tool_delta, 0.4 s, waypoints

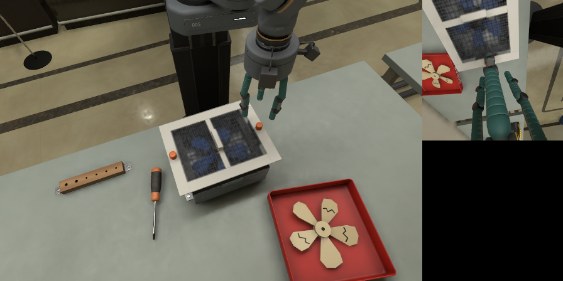R 104 496 384, 1 100 -1, -77 1 64, 64. Base. Camera 687, -4 86 50, 100 4 0

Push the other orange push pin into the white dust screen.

R485528447499500500526
